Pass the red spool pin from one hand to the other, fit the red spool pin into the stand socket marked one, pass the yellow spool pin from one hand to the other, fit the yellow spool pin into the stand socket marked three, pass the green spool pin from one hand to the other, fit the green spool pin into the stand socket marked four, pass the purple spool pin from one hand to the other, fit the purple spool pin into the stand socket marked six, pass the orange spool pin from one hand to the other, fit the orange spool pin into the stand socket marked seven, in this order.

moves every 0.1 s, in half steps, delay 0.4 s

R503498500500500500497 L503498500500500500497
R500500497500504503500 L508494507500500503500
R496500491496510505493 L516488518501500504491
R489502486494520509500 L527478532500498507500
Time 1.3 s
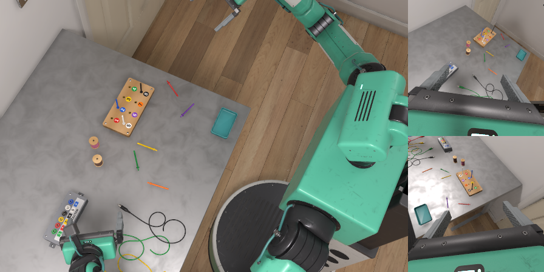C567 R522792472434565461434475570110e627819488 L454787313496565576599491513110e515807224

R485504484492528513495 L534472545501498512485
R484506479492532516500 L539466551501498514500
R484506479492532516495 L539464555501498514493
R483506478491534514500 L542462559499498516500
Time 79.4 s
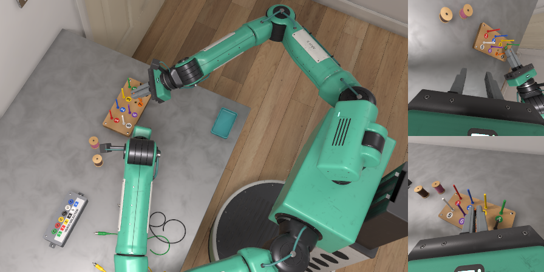C567 R468844428418555487484500599004e590819488 L475825381490586550518452586039e482796262

R506514501499500498500
R508514504496500501500
R509514506492500503500
R507516500501502502500
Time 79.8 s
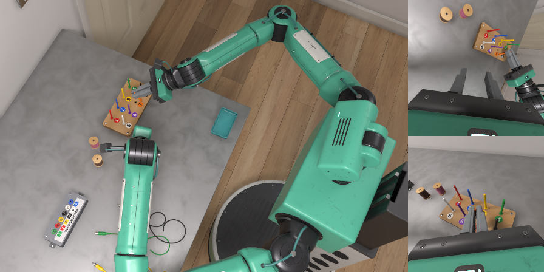C567 R468844428416552486484500599004e591820489 L475825380490586550518452586039e482796262

R505516494513502498500
R501516492513500488500
R496516495504500482500
R498516504492500483500e485476496
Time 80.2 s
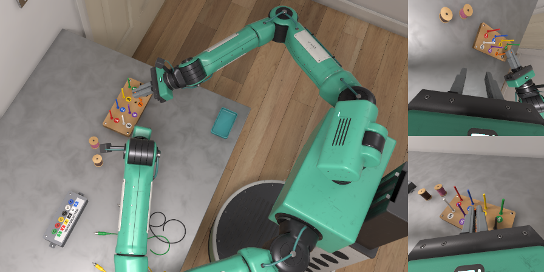C567 R469844428414549485484503599004e593822489 L475825380490586550518452586039e482796262

R500514507486500491500
R505514506491500502500
R508512501502500506500
R508514497
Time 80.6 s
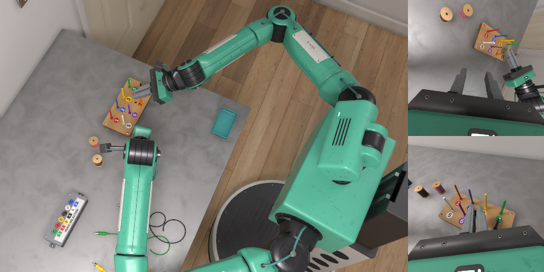C567 R468844427416553488484497599004e590819488 L475825380490586550518452586039e482796262

hold
hold
hold
R503502500
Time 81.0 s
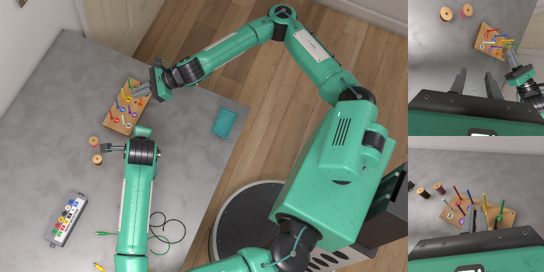C567 R468844428416552486484502599004e591819489 L475825380490586550518452586039e482796262

R500492500500500500500
R499484498498500514500
R500478497496500531500
R502486499493502538500
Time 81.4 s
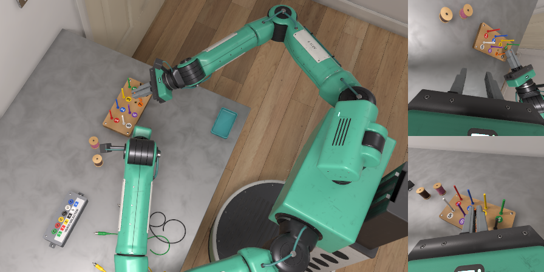C567 R468844428416552486484501599004e591820489 L475825380490586550518452586039e482796262

R500494500493502538500
R500502497496500528500
R502504499498500517500
hold
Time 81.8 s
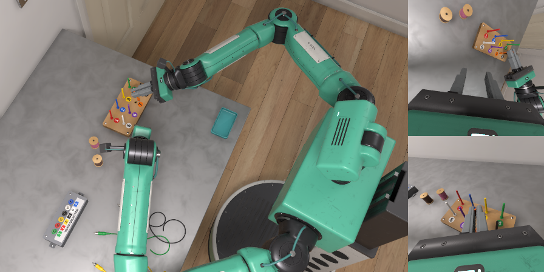C567 R468841428410541485484501599004e593823489 L475825381490586550518452586039e482796262

R502498499500500503500
hold
hold
R503502500e500514493
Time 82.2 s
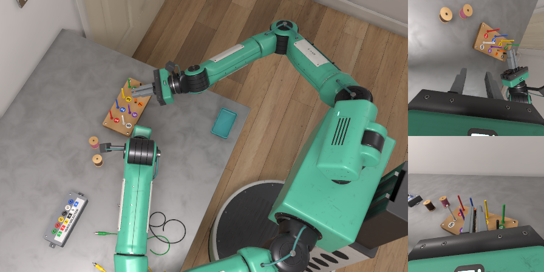C567 R468842428404525485484501599004e598837487 L475825381490586550518452586039e482796262

R501504502e501522492
R500504500e500522490
R502502499e498518491
R502502499e501518492
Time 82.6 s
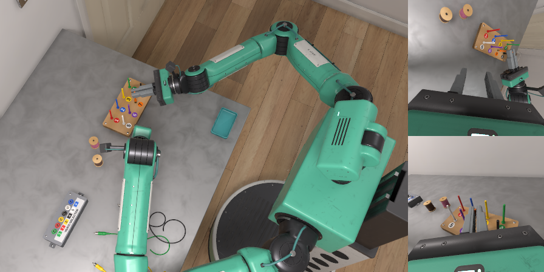C567 R468842428404524485484501599004e598838487 L475825381490586550518452586039e482796262

R503506500e501520492
R503506500e503520490
R502510499e502522489
hold
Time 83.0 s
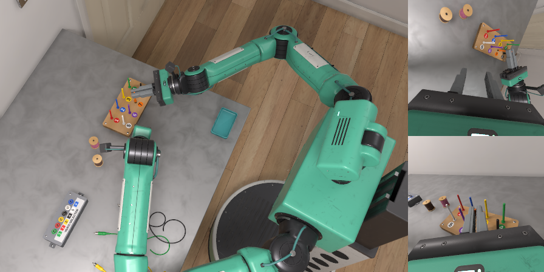C567 R467843428404524485484501599004e599842485 L475825381490586550518452586039e482796262

hold
hold
R502510499
R502518499e503522490
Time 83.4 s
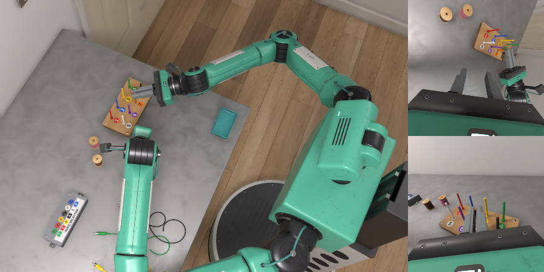C567 R467844428404524485484501599004e599846483 L475825381490586550518452586039e482796262

R502520499e502522489
Re501512494
hold
hold
R500500500500500500500
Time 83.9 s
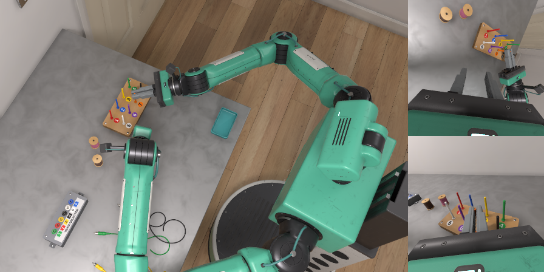C567 R468845428404523485484501599004e600848482 L475825381490586550518452586039e482796262

hold
hold
hold
R502498499
hold
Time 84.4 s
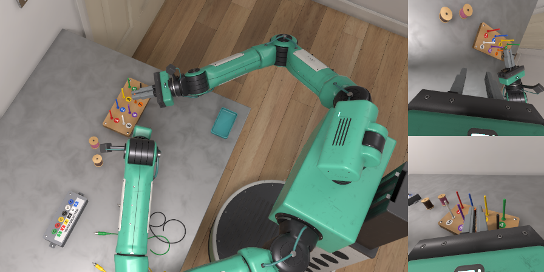C567 R468845428404523485484501599004e600850482 L475825381490586550518452586039e482796262

hold
hold
R502498499500500500510
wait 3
R506494501
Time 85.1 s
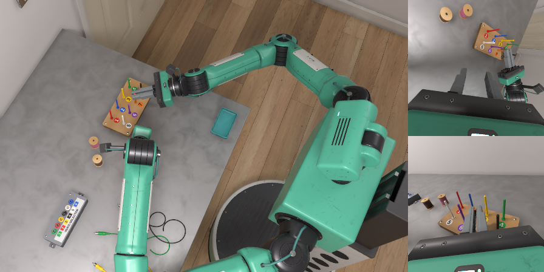C567 R467845428404523485484500599004e600850482 L475825381490586550518452586039e482796262

R508484501
R515468504499500498506
R528440504
R540416507500500500513e510450530
R550408507e518444534
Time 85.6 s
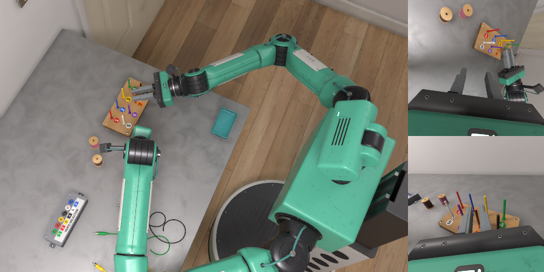C567 R467845428404523485484501599014e600849482 L475825381490586550518452586039e482796262

R553414507500500500507
R545432506
R531452504
R516478501
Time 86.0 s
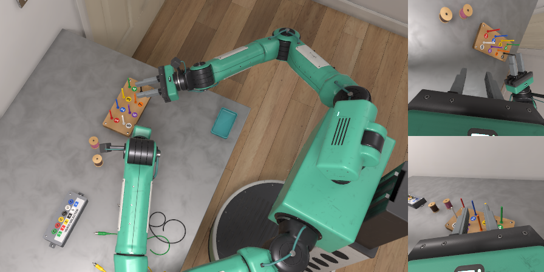C567 R473834429404524485484501599033e602843486 L475825381490586550518452586039e482796262

hold
hold
hold
hold
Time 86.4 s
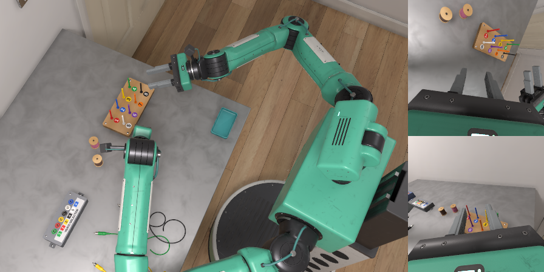C567 R481821430404524485485501599040e606835491 L475825381490586550518452586039e482796262

hold
hold
hold
hold
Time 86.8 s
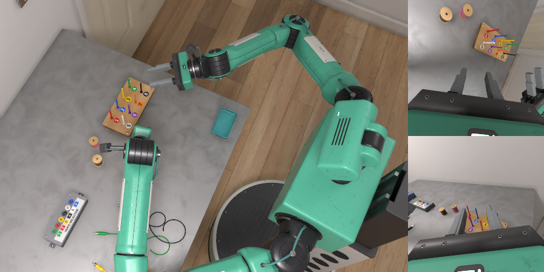C567 R482819430404524485484501599040e606835491 L475825381490586550518452586039e482796262

hold
hold
hold
hold
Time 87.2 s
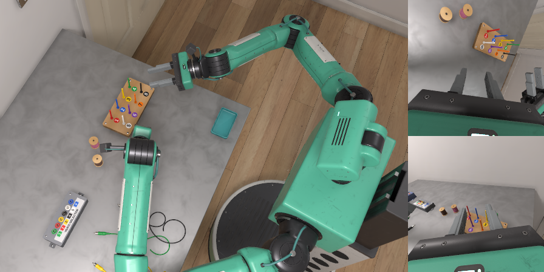C567 R482819430404524485484501599040e606835491 L475825381490586550518452586039e482796262

done
